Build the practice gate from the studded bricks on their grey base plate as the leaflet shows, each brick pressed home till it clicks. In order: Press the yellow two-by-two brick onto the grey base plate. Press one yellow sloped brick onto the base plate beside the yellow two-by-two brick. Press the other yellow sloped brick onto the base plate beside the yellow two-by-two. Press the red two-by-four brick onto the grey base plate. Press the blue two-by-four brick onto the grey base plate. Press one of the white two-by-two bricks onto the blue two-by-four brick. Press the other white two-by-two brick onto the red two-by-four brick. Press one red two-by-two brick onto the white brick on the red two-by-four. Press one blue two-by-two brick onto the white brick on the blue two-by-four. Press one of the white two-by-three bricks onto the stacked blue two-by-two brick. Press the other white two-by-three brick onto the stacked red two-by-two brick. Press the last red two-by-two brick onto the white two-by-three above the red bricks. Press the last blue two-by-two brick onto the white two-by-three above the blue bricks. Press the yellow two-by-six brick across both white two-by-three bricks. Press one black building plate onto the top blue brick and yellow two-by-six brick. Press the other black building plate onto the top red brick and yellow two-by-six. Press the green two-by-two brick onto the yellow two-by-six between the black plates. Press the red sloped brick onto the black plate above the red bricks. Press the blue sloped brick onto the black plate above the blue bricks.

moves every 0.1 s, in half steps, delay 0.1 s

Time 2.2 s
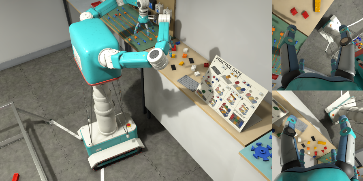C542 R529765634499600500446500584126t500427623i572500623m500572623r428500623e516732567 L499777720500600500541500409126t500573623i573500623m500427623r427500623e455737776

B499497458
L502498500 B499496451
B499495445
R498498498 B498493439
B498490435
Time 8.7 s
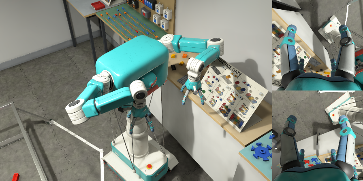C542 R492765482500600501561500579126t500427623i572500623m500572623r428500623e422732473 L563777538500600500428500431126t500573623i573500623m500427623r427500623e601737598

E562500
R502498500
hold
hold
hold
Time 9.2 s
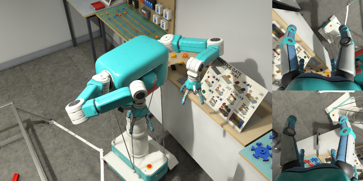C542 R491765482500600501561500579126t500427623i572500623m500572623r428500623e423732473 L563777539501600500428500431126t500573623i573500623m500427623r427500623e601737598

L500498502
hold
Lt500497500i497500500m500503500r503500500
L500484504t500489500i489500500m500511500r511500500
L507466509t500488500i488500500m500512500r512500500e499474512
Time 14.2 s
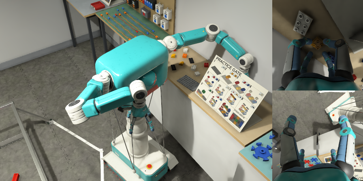C542 R492765482500600500561500579126t500427623i572500623m500572623r428500623e423732473 L658832619500600500418500443043t500528623i528500623m500471623r472500623e611757670

hold
hold
hold
L498494502
hold
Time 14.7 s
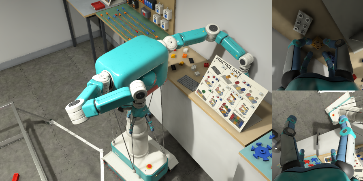C542 R492765482500600500561500579126t500427623i572500623m500572623r428500623e423732473 L658832619500600500418500443043t500528623i528500623m500471623r472500623e611757670

L500496500
L500498500
hold
L498502502
L498514500500498500500
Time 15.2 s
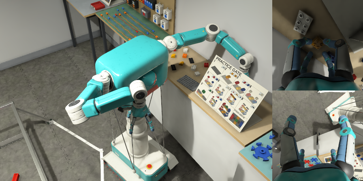C542 R492765482500600500561500579126t500427623i572500623m500572623r428500623e423732473 L658831619500600500418500443043t500528623i528500623m500471623r472500623e611757670

L500526500
L500530500
L498524500
hold
hold
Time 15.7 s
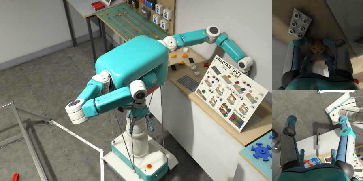C542 R492765482500600500561500579126t500427623i572500623m500572623r428500623e423732473 L658838619499600500418499442043t500528623i528500623m500471623r472500623e611760669

hold
L500498500t500495500i495500500m500506500r505500500
hold
Lt500495500i495500500m500506500r505500500
Lt500495500i495500500m500506500r505500500
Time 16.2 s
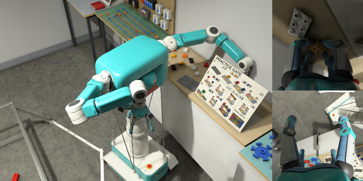C542 R492765482500600500561500579126t500427623i572500623m500572623r428500623e423732473 L658838619500600500419500442035t500524623i524500623m500476624r476500623e611760669

Lt500495500i495500500m500506500r505500500
Lt500495500i495500500m500506500r505500500
Lt500497499i497500499m500505498r504500499
Lt500488494i483500492m500518491r517500492
Lt500479488i472500482m500530481r529500482
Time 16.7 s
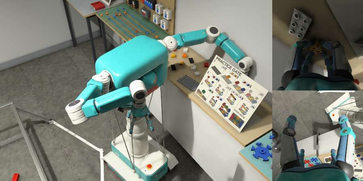C542 R491765482500600500561500579126t500427623i572500623m500572623r428500623e423732473 L658838619500600500418500442028t500521624i521500624m500479624r479500624e611760669

Lt500475485i467500477m500534476r533500477
L498490502t500476485i468500478
L498472502t500477486i469500479
L500450500
L500428500
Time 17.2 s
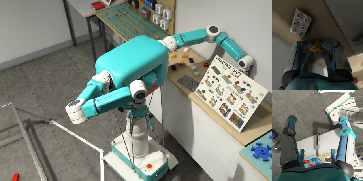C542 R492765482500600500561500579126t500427623i572500623m500572623r428500623e423732473 L658834619500600500419500442025t500519623i519500622m500481623r481500622e611759669

L498410500
L498394498
L496388498
L494386497
L493386495
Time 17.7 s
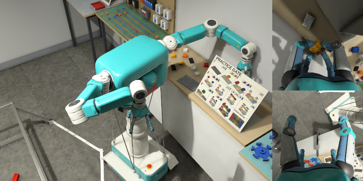C542 R492765482500600500561500579126t500427623i572500623m500572623r428500623e423732473 L658808619500600500419500442025t500519623i519500622m500481623r481500622e609749672

L491386493
L489386491
L486388487502500500500
L480392480
L468398471e503470473
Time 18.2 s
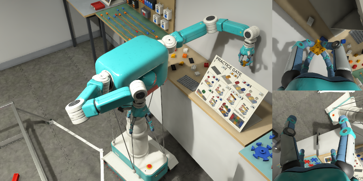C542 R492765482500600500561500579126t500427623i572500623m500572623r428500623e423732473 L655778616500600500419500442025t500519623i519500622m500481623r481500622e609741670

L453416459
L435452441
L423480428
L419494425
L417496423e508494463
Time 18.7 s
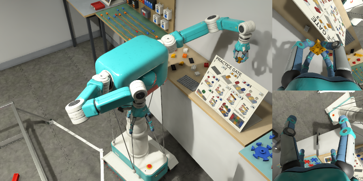C542 R492765482500600500561500579126t500427623i572500623m500572623r428500623e423732473 L639763601500600501419501442025t500519623i519500622m500481623r481500622e610736663

L417498423e505484457
L417498425e504484451
L417498425e505490443
L419498425e501480437
L419498423e498480432
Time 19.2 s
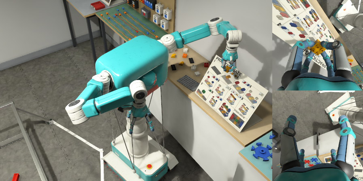C542 R492765482500600500561500579126t500427623i572500623m500572623r428500623e423732473 L617764580500600501419501442025t500519623i519500622m500481623r481500622e612733650

L417496423e495484426
L417498425
L419502427
L421516429
L432538437
